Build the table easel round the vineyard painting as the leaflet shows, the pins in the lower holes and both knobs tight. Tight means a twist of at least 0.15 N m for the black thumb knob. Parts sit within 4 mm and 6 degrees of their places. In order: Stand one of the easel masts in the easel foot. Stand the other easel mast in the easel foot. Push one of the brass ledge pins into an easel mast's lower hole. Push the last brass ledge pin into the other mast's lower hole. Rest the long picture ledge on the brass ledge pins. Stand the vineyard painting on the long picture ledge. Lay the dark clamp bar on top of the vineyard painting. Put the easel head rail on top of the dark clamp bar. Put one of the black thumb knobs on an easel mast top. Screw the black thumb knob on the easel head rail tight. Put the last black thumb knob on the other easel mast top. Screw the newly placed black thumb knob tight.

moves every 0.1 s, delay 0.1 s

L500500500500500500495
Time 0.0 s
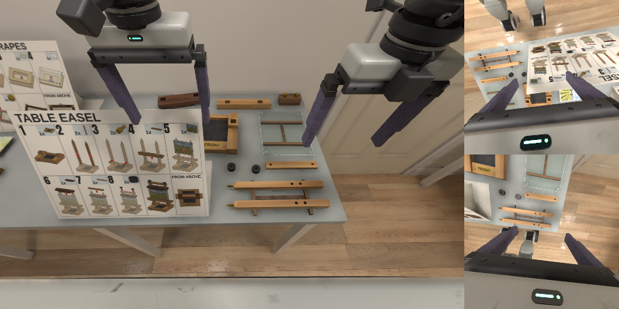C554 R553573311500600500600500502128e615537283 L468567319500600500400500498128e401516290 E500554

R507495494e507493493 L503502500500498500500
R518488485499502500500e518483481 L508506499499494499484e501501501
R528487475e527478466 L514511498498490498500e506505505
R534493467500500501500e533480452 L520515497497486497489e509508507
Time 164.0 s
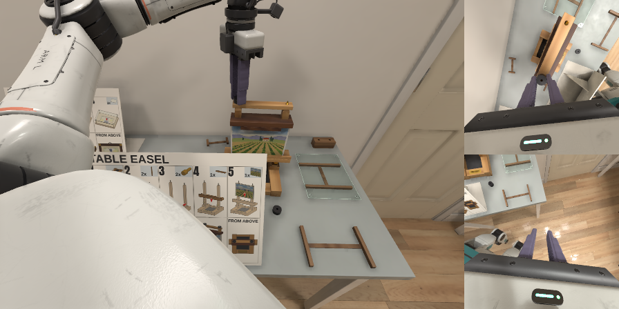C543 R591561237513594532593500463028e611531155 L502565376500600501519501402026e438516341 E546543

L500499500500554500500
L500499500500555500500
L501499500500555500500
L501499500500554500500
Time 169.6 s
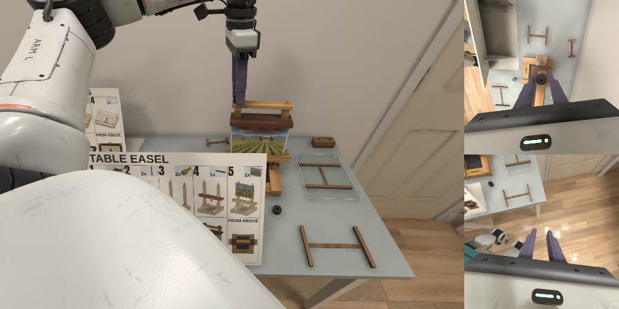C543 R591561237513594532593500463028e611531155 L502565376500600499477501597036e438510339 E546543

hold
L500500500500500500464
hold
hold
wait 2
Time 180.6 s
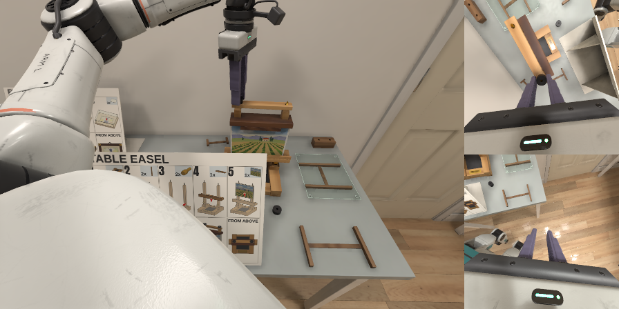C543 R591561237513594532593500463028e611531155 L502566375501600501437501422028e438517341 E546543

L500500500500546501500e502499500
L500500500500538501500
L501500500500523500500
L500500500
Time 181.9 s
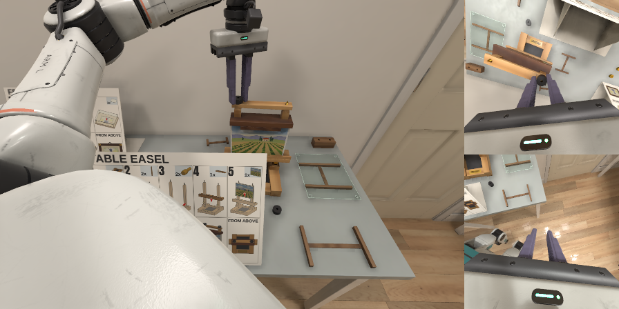C543 R591561237513594532593500463028e611531155 L502565376501600500410500457027e438517341 E546543

L500501501500523500500
L500501500501530500500
L500501500501534500500
L501501500500532500500
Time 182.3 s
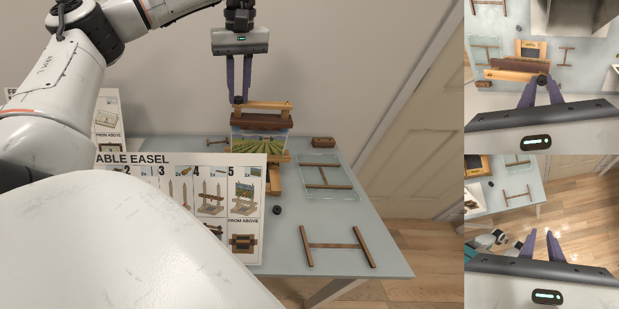C543 R591561237513594532593500463028e611531155 L502566376500600500400500495027e438518342 E546543

L501500500500527500500
L501500500500517500500
hold
hold
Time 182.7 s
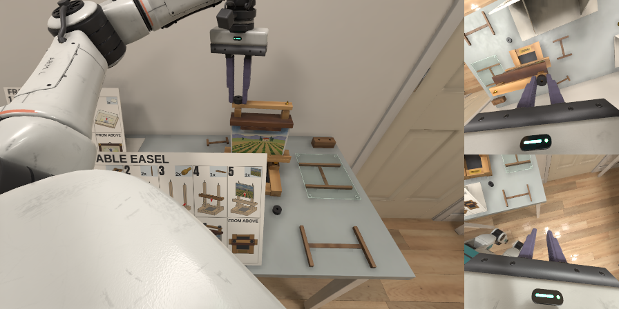C543 R591561237513594532593500463028e611531155 L502566376500600500402500521027e439519342 E546543

L501500500500500499514
hold
hold
hold
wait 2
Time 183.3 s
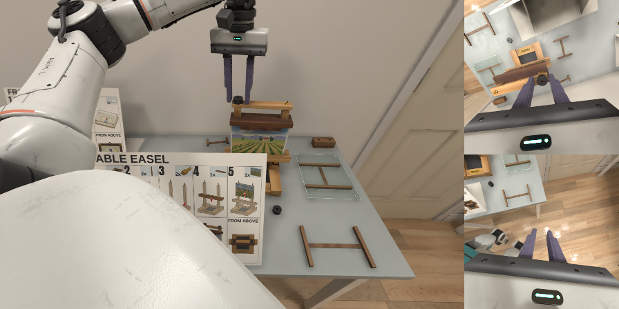C543 R591561237513594532593500463028e611531155 L502566376501600500402501521041e438519342 E546543

hold
hold
hold
L500491500
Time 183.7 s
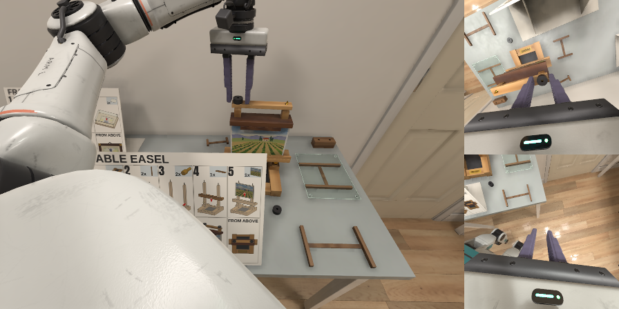C543 R591561237513594532593500463028e611531155 L502565376501600500402501521041e438519342 E546543

L500481500e505489498
L502474498500498500500
L503475496500495501500
L506487492501489500500
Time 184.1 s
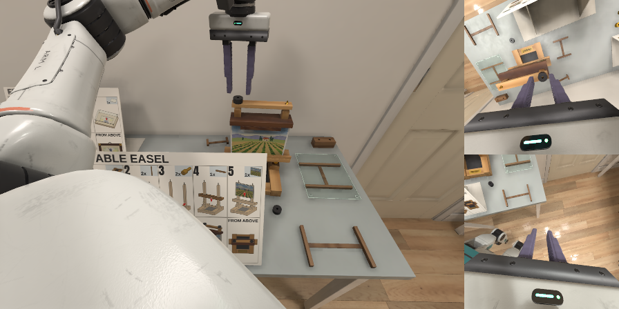C543 R591561237513594532593500463028e611531155 L503556375501600500402501517041e441514341 E546543

L508501488502484500500
L509509487501482500500
L510512486501482500500
L511512486501482500500
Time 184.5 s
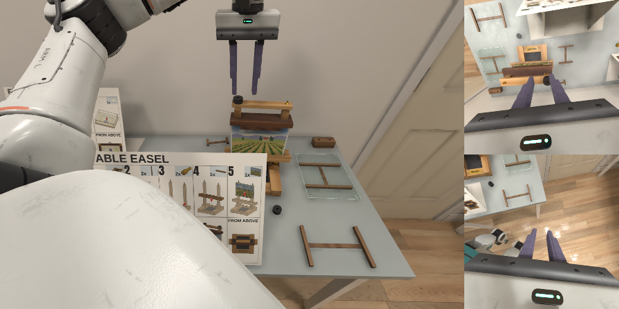C543 R591561237513594532593500463028e611531155 L508559368500600503401500488041e441514341 E546543

L510511486501481500500
L510511486501481500500
L510512487501481500500
L509512487500481501500e505497500
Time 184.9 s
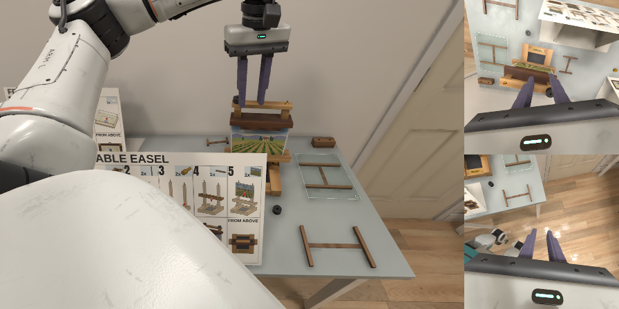C543 R591561237513594532593500463028e611531155 L512563363499600505407501464041e442515341 E546543

L509511487500481501500
L509511488501481500500
L507512488500482500500
L507511489500482500500
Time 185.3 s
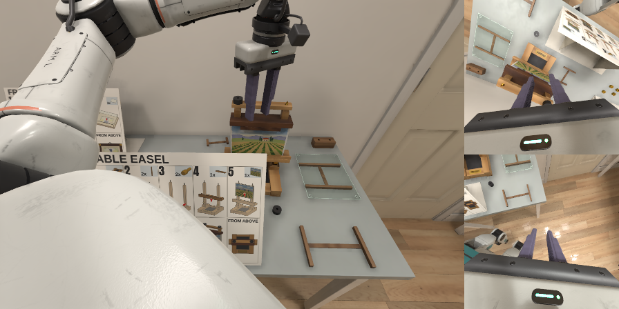C543 R591561237513594532593500463028e611531155 L516569357496600504423500436041e445515341 E546543

L507511489500481501500
L506511490500481501500
L506511491499481501500
L505511491499481501500
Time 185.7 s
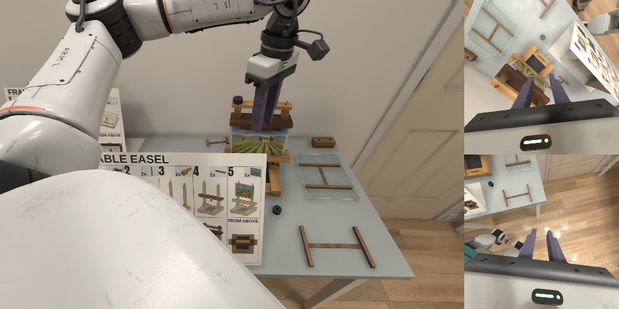C543 R591561237513594532593500463028e611531155 L519574353493600502445498417041e449515342 E546543

L505511491500482501500
L504512492500482501500
L504512492499481501503e506499500
L505512492499481501500
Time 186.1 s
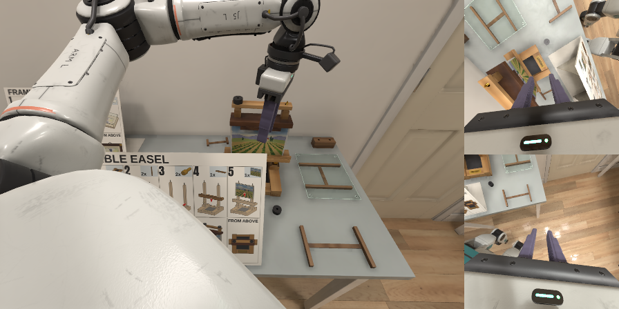C543 R591561237513594532593500463028e611531155 L521579349491600500470497405041e451515342 E546543

L505511492499481501500
L505514492499482501500
L505515492499482501500
L505516491499481501500
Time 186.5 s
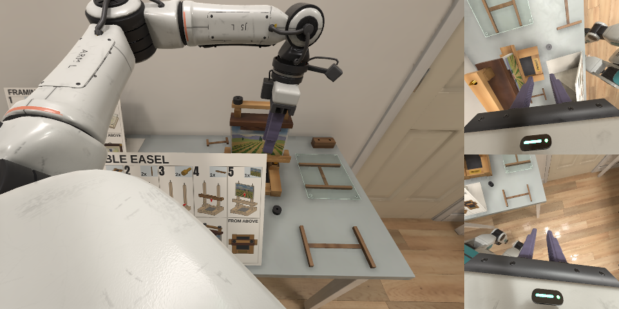C543 R591561237513594532593500463028e611531155 L522585346490599496495496400044e454517343 E546543

L506517491500481501500
L506519491500482502500
L507520491499482502500
L507521491499481502500
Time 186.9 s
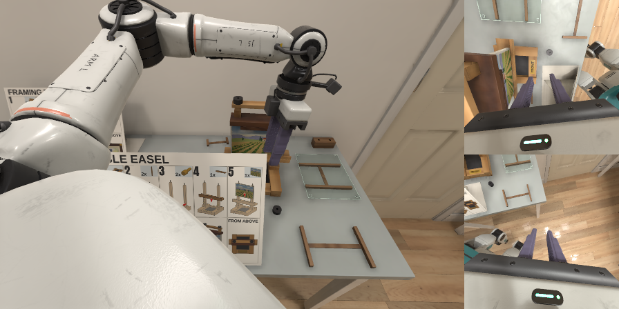C543 R591561237513594532593500463028e611531155 L526594342489599492527495404044e458519343 E546543

L507522491500481502500e509504500
L507523491500482502500e510505500
L507524492500482502500e510506500
L507525491500481502500
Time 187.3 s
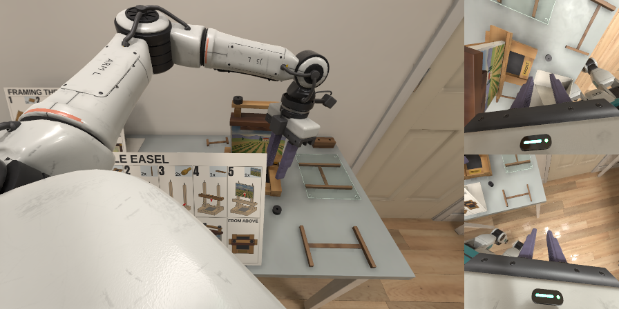C543 R591561237513594532593500463028e611531155 L529604338488599488553496415044e463522343 E546543

L508525491500481502500
L508526491500482502500
L508525491500482502500
L508525491500481502500
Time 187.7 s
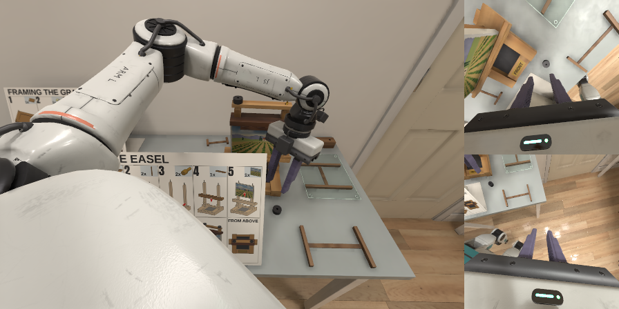C543 R591561237513594532593500463028e611531155 L532615334488598485575499433044e468526343 E546543

L507525491500482502500
L506520493500486501500
L505514495500490501500
L502507497500494501500
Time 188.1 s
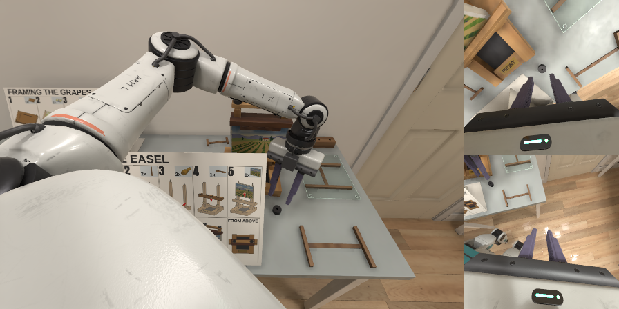C543 R591561237513594532593500463028e611531155 L534623332489598482586501448044e472530343 E546543

L501502499
hold
hold
L500507500
L500515500500500499500
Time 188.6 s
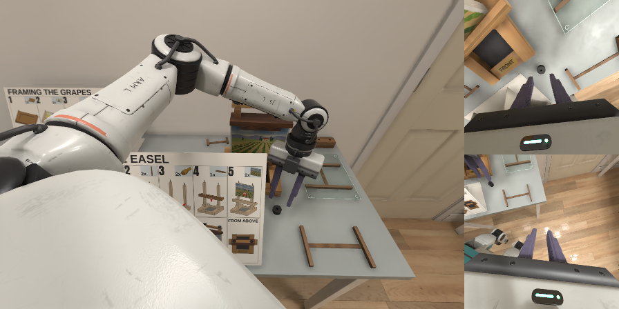C543 R591561237513594532593500463028e611531155 L535624331489598482587501450044e472531343 E546543

L500521500
L500523501500501499500
L500522500
L500519500
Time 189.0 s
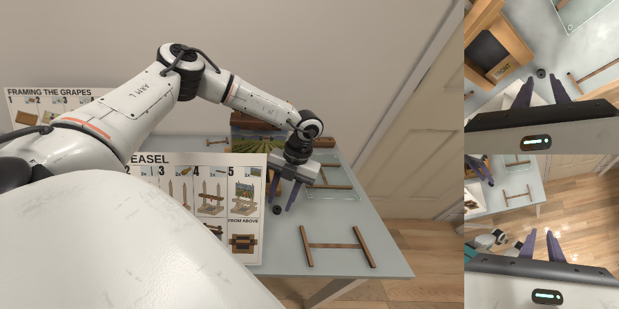C543 R591561237513594532593500463028e611531155 L535633331490598482586500449044e474536343 E546543

L500514500
L500508501
L500504500
hold
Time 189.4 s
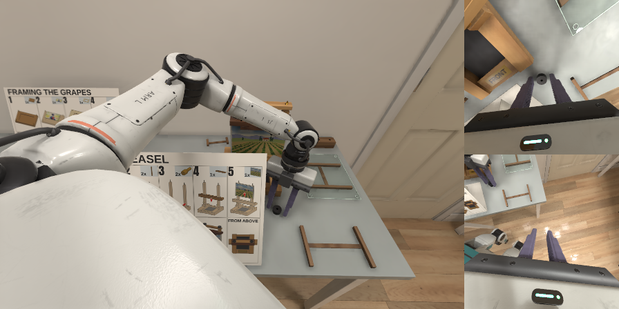C543 R591561237513594532593500463028e611531155 L535638332490598482586500449044e474538343 E546543

hold
hold
L500500500500500500460
L500500500500500500460
L500500500500500500460
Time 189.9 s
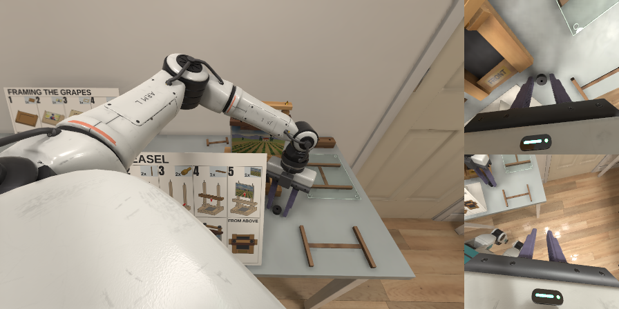C543 R591561237513594532593500463028e611531155 L535638331490598482586500449028e474538343 E546543

L500500500500500500463
hold
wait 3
L500490500
L501480501500499500500
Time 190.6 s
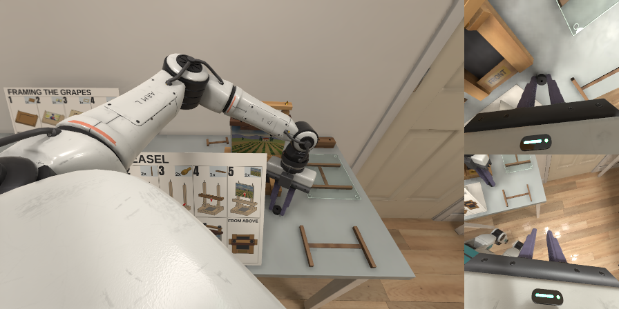C543 R591561237513594532593500463028e611531155 L535635331490598482586499449027e474538343 E546543

L502467503500496500500
L503459505499493501500e496478500
L506454509499489503500
L508452512499485504500
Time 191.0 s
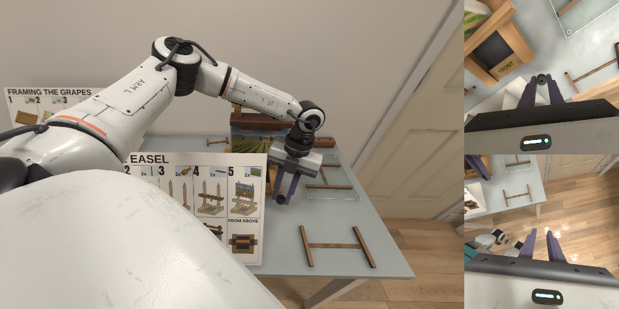C543 R591561237513594532593500463028e611531155 L537617335490598480592501462027e472529343 E546543

L509452513498482503500
L508453514498482502500
L507455514499482502500
L506456513499482502500
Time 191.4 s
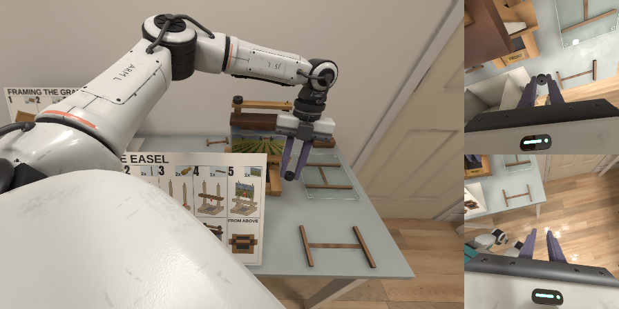C543 R591561237513594532593500463028e611531155 L540599340493597476599503485027e472521342 E546543

L503458513499482502500
L502460514499482501500
L501461514499482500500
L499462514499482499500
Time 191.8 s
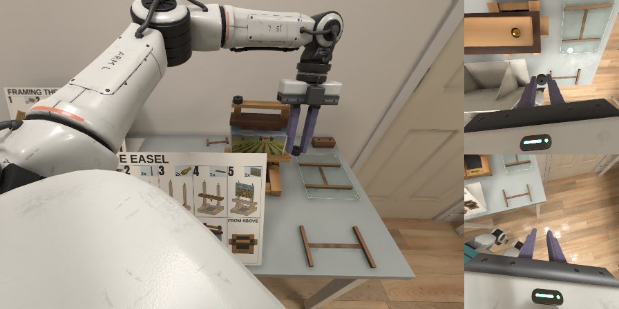C543 R591561237513594532593500463028e611531155 L541579347500596473599504516027e470515340 E546543

L499464515500482499500
L499466515500482500500e495484495
L500470516500482500500
L501474517501482500500
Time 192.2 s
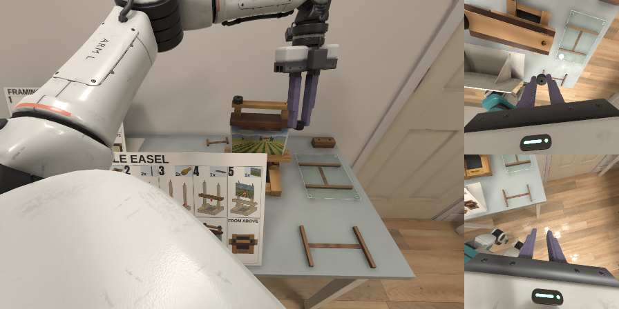C543 R591561237513594532593500463028e611531155 L540566353507596474592503539027e467509339 E546543

L501480518502482500500
L501484519502482500500
L502489520502482500500
L502493521503482501500
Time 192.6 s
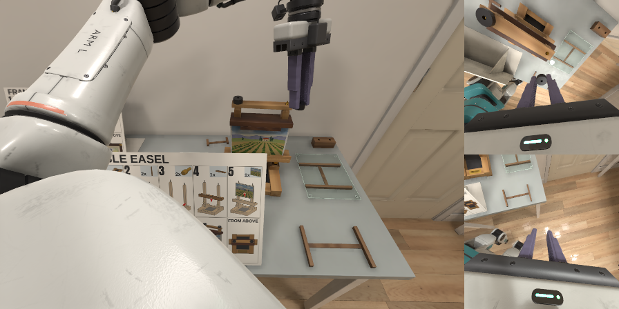C543 R591561237513594532593500463028e611531155 L541558362514597480575502566027e467506338 E546543

L502495522504482501500
L502496521504483501500
L501497517503486500500
L501498512502490500500
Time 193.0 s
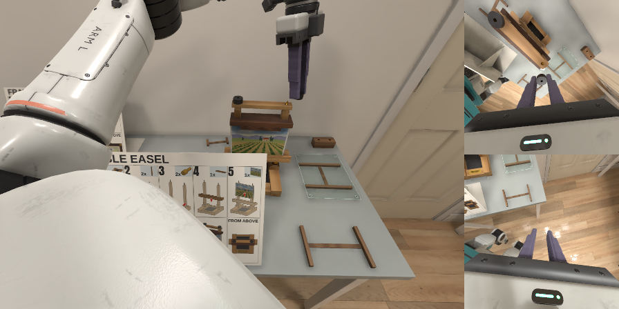C543 R591561237513594532593500463028e611531155 L541557370517598489558499581027e468505337 E546543

L500499507501495500500
hold
hold
hold
L497503502
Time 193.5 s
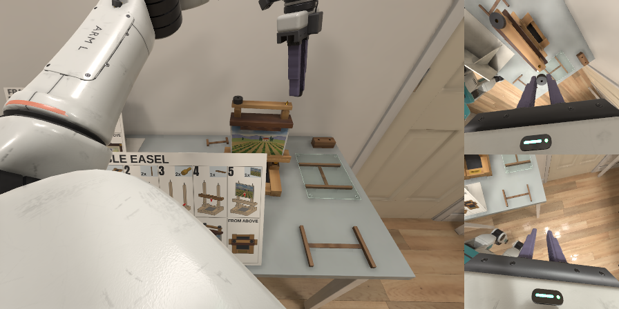C543 R591561237513594532593500463028e611531155 L541557371517598490556499583027e469505337 E546543

L494505504500499501500
L491508506
L490510506
L493511504
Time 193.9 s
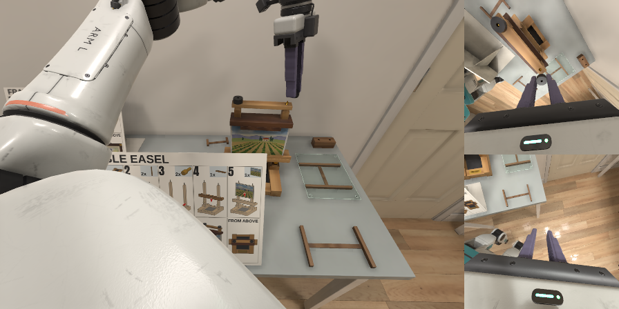C543 R591561237513594532593500463028e611531155 L538560373516598490555499583027e466506338 E546543

L497509502
L499508501
L500507500
L500506500
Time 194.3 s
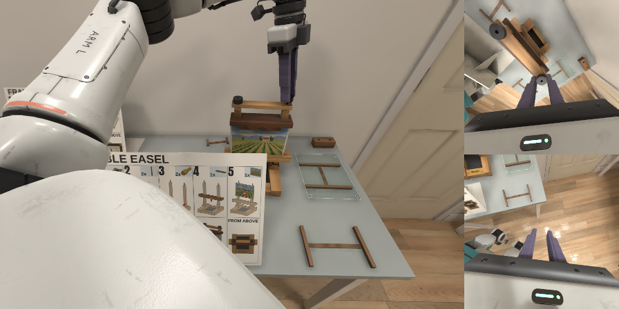C543 R591561237513594532593500463028e611531155 L537563374516598490555500583027e465508339 E546543

L500504500
hold
hold
hold
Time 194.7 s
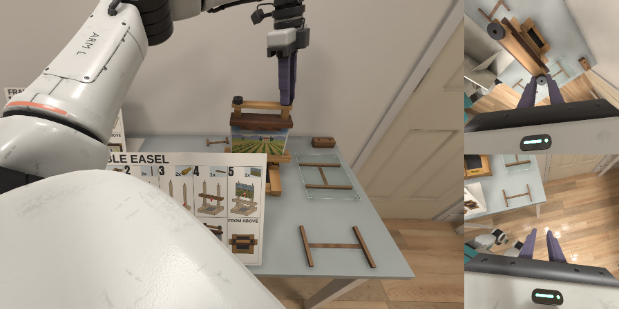C543 R591561237513594532593500463028e611531155 L537564374517598490555499583027e464508339 E546543

L500502500500500501514
L500502500500500501509
hold
hold
hold
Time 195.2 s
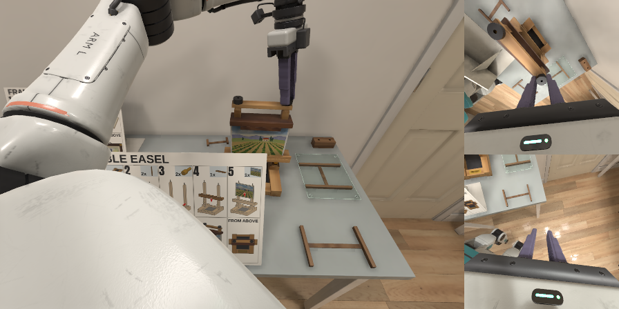C543 R591561237513594532593500463028e611531155 L537564374516598490555500583039e465508339 E546543

hold
L500500500500500501500
L500500500502500503500
L501500500504500506500
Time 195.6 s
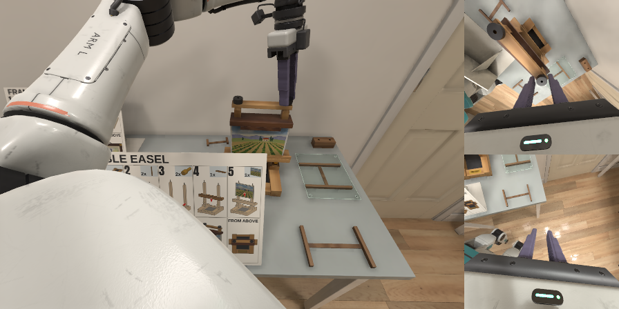C543 R591561237513594532593500463028e611531155 L537565374514599491555500583036e466508339 E546543

L501500500506500509500
L500500500506500509500
L500500500505500507500
L500500500503500505500
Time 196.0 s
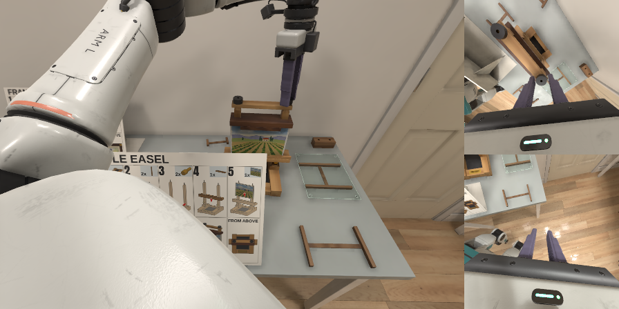C543 R591561237513594532593500463028e611531155 L537565374502600498555500583036e472506336 E546543

hold
L500500500
hold
hold
hold
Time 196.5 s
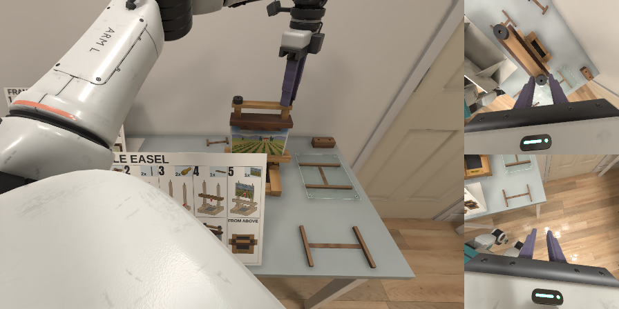C543 R591561237513594532593500463028e611531155 L537565374500600500555501583036e473505336 E546543

L500500500500498500500
L500500500500489500500
L500500500500479500500
L500500500500471500500
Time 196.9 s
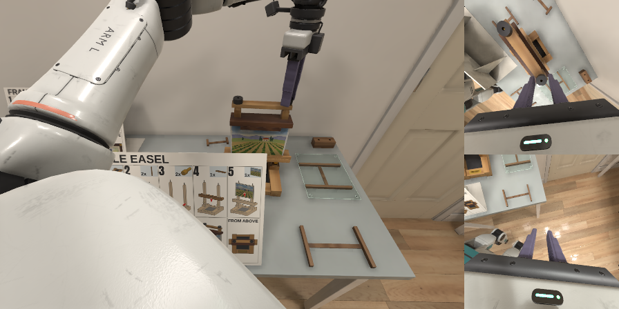C543 R591561237513594532593500463028e611531155 L537565374500600499536501593036e473505336 E546543

L500500500500466500500e500494497
L500500500500464500500
L500500500500465500500
L500500500500472500500
